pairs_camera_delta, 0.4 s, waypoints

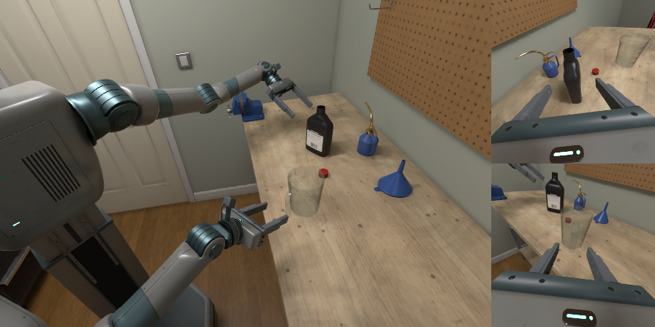R 85 150 773, 68 -12 72, 70 38 -60, 70. L 246 -241 1132, 62 75 -23, -74 47 -47, 112. Camera 718, -11 -78 -62

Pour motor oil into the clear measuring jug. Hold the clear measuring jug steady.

R: position x=+14 y=-2 z=+16 rotation rx=+0.0 ry=-0.3 rz=-0.1 grip=-8 | L: position x=+27 y=+31 z=-10
